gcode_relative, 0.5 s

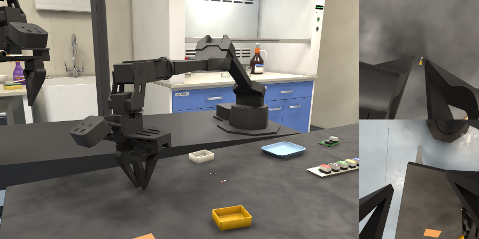R 307 -201 156, 3 0 -100, -59 81 -2, 66. L 427 16 13, 5 4 -100, 85 52 7, 15. Camera 928 -68 259, -92 30 -24, 31 95 0

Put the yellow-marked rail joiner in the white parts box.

T1 G91 G1 X-0.3 Y0.1 Z0.3
T2 G91 G1 X-3.3 Y-3.1 Z-0.4 A0.0 B-0.1 C-0.6 S0.0
